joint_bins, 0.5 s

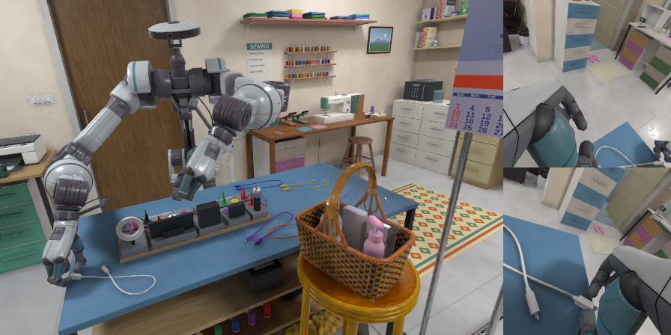R joints 61 37 -43 78 28 -66 43, 865 -336 5, 0 1 -100, 96 -27 -1, 9, tips 24 37 133, 26 79 135, 9 54 92. L joints 101 26 -82 61 98 -51 42, 937 3 273, -22 -63 -75, -97 8 22, 9, tips 24 -38 133, 26 -79 135, 9 -54 93. Torso joints 518. Base. Camera 1617 83 576, -92 16 -35, 19 98 -4

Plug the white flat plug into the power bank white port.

128 128 127 126 128 130 128 20 128 128 128 128 128 128 128 128 128 128 128 128 127 128 128 128 18 128 128 128 128 128 128 128 128 128 128 128 128 128
